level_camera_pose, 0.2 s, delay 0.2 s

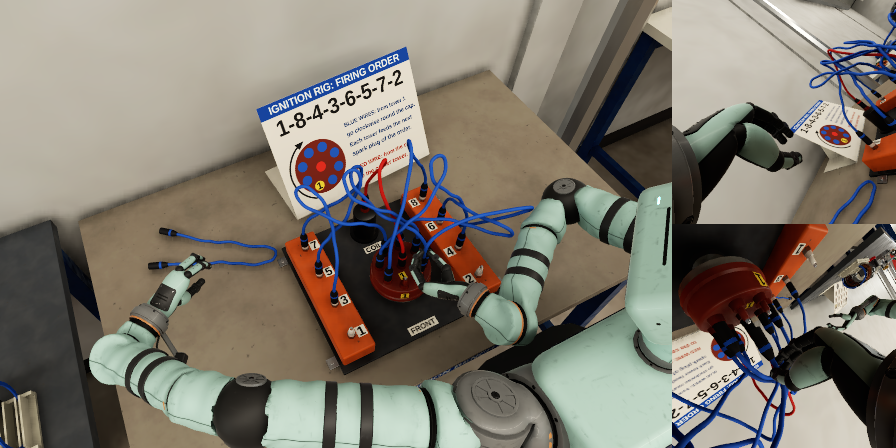R 153 844 499, -19 -4 98, -95 25 -17, 4, tips 15 34 103, 19 52 105, 5 48 104. L -274 812 445, 30 66 69, -30 75 -59, 22, tips 13 -22 105, 20 -57 105, 5 -57 105. Base. Camera 1052, -2 83 56, 100 3 0
R538711375481496598405525483004t500500500i500500500m500500500 L431703361530566569470575441022t500500500i500500500m500500500 B500500500

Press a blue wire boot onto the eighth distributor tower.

R538713375481496598405525483000t500513495i500491497m500494497
